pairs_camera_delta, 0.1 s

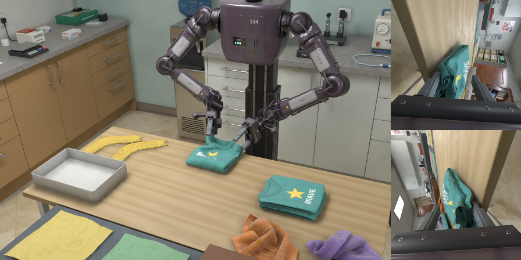R 63 39 1895, -14 75 -65, 11 66 74, 66. L 184 65 1835, -65 64 -40, -29 -70 -65, 66. Base. Camera 985, -5 -88 -47

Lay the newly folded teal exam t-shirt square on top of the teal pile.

R: position x=-1 y=+1 z=+0 grip=-6 | L: position x=+0 y=+0 z=-1 grip=-6 | base forward=+0 left=+0 turn_left=+0.0
